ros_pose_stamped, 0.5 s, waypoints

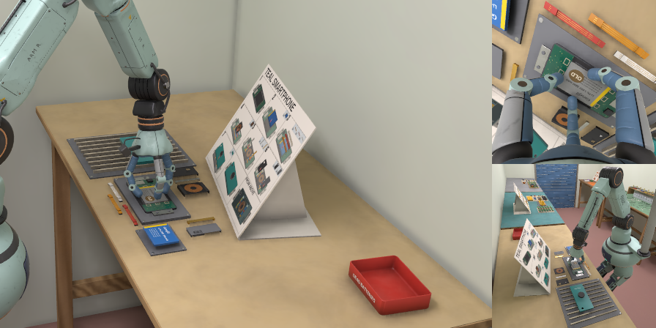R 370 103 31, 0 -20 -98, 0 98 -20, 47, tips 0 -27 145, 31 14 146, -31 14 147. Base. Camera -189 -1517 907, 40 82 -42, 91 -41 7
pose: {position: {x: 0.3703, y: 0.1031, z: 0.0313}, orientation: {x: 0.002, y: 0.995, z: -0.100, w: 0.001}}
gripper: {position: 0.0469}
thumb: {thumb_x: 0.0000, thumb_y: -0.0268, thumb_z: 0.1445}
index: {index_x: 0.0309, index_y: 0.0143, index_z: 0.1465}
middle: {middle_x: -0.0305, middle_y: 0.0139, middle_z: 0.1466}
base: {forward: 0.0000, left: 0.0000, turn_left: 0.000}

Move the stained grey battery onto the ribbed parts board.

pose: {position: {x: 0.3703, y: 0.1042, z: 0.0384}, orientation: {x: 0.002, y: 0.995, z: -0.101, w: 0.001}}
gripper: {position: 0.0313}
thumb: {thumb_x: 0.0000, thumb_y: -0.0261, thumb_z: 0.1443}
index: {index_x: 0.0188, index_y: 0.0106, index_z: 0.1427}
middle: {middle_x: -0.0173, middle_y: 0.0098, middle_z: 0.1423}
